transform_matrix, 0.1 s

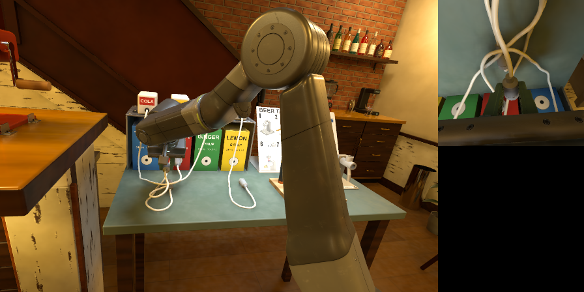R 635 207 82, 49 -7 -87, 15 99 0, 23. Base. Camera -80 311 411, 88 -35 -32, -33 -94 11
matrix: -0.862 0.146 0.486 0.635 0.126 0.989 -0.074 0.207 -0.491 -0.002 -0.871 0.082; gripper: 0.023
base: 0.000 0.000 0.000

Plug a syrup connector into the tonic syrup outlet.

matrix: -0.860 0.140 0.492 0.651 0.123 0.990 -0.066 0.247 -0.496 0.004 -0.868 0.075; gripper: 0.000
